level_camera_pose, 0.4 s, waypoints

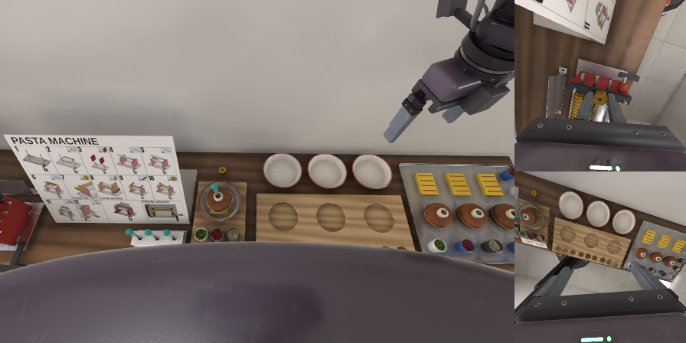R 279 334 259, 0 100 0, 94 0 34, 110. L -727 628 197, -1 100 0, 16 0 -99, 25. Base. Head 0 63. Camera 772, 0 89 45, 100 0 0
R570583315500600500594500534110 L318657299499600500516500401025 B500500500 E500500

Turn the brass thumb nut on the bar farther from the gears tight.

R570584315500600500594500535110 L319657299500600500433500426000 B500499500
